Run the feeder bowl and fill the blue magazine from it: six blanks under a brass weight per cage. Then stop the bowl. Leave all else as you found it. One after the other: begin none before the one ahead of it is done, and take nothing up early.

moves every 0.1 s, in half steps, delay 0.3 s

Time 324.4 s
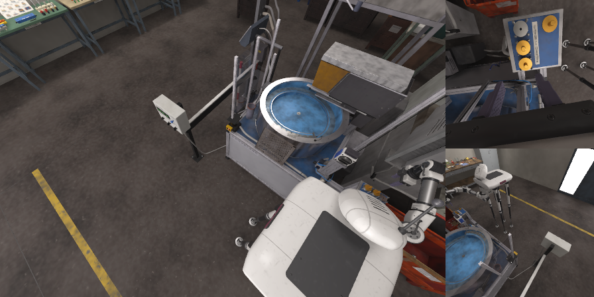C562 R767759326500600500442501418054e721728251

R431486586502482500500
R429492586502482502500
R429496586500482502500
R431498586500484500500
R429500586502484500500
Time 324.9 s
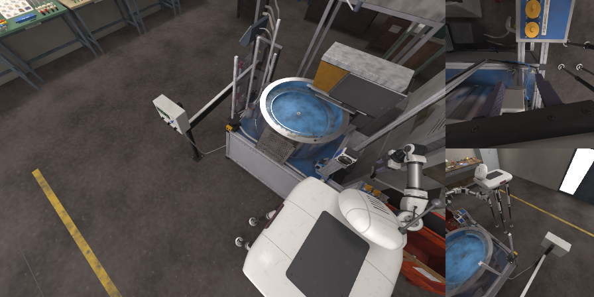C562 R747754350501600501458501409054e722723267

R429500586502482500500
R429500586502482500500
R429500588500482500500
R429500588500482500500
R429500586502482500500
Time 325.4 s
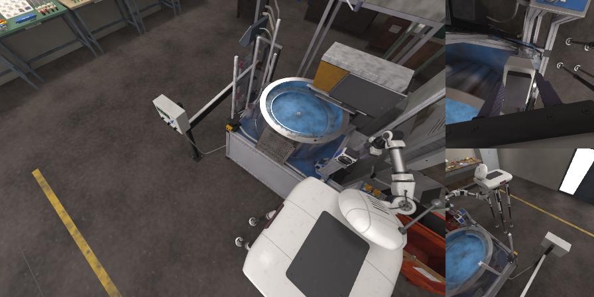C562 R730753371501600501471501404054e722722282

R431500586502482500500
R431500586502482500500
R429502586502482500500
R429506586502484500500
R431512586500484500500
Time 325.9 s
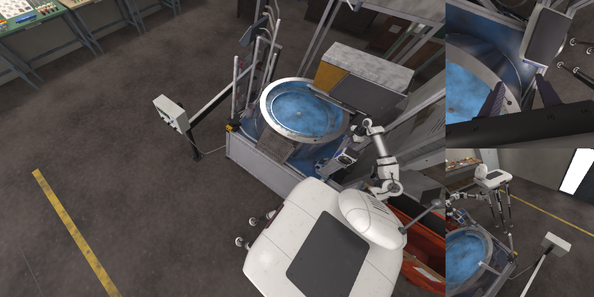C562 R712753393500600501487501401054e717721304

R431522586500486500500
R432530584502490500500
R437544577502494500500
R444560568502496500500
R456578554
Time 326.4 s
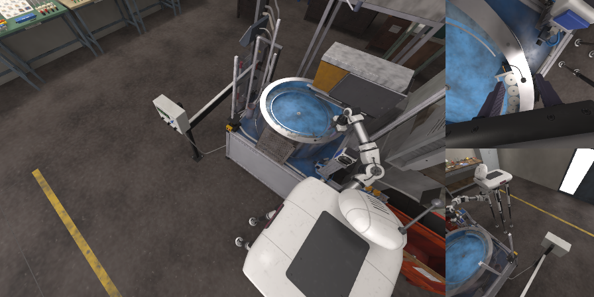C562 R692758418500600502501502400054e703723331

R470586539
R485574521
R493556507
R500530502
hold
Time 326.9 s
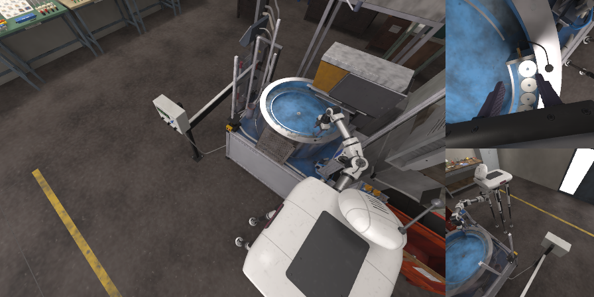C562 R682776431500600502503502400054e697732341

hold
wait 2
R498508500
R496518499
R496532499
R496542499
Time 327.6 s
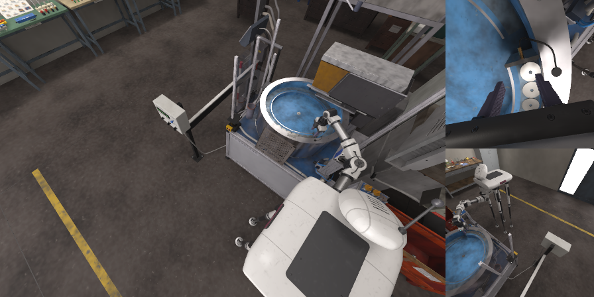C562 R682780431500600502503502400054e698734341

R496542501
R498536500
R500524500
R500514502
R500506514
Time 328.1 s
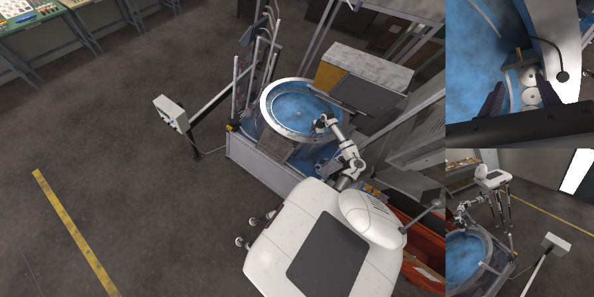C562 R681788431500600502503502400054e699738341

R500504526
R500504528
R500502524
R500496514
R501490504
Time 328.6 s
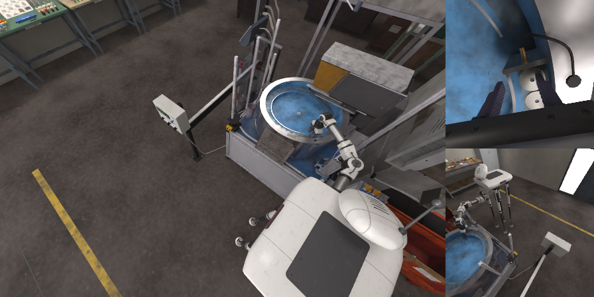C562 R681791433500600502503502400054e697740343

R501490480
R502494461
R503504469
R500510490
R498514500
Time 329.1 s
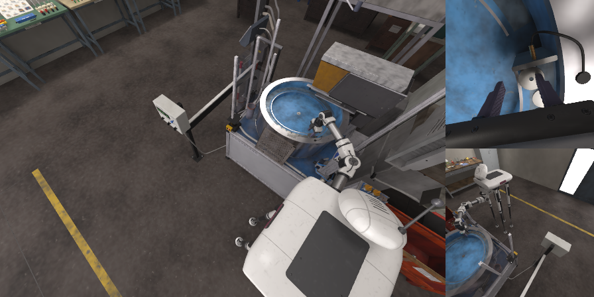C562 R681790435500600502503502400054e696739345

R498510502
R500506500
R500502500
R500502500500498500460
R500502500500500500460
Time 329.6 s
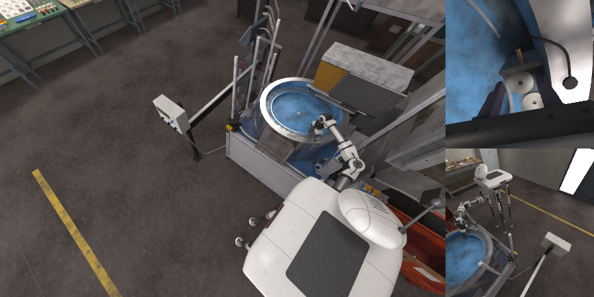C562 R681792431500600502503502400054e700740341

R500502500500500500460
hold
R500500500500500500460
R500502500500500500490
R500502500500500500490
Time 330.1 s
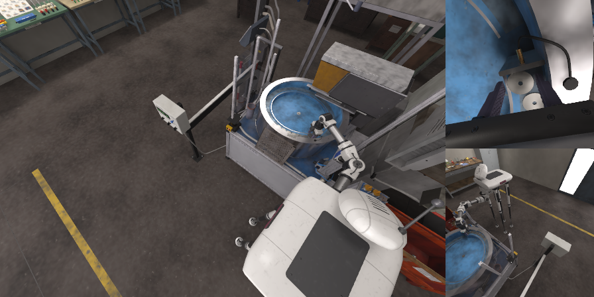C562 R681792431500600502503502400052e700740341

R500500500500500500490
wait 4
R500480500
R500456500
R502426498
R505408493
R516398483
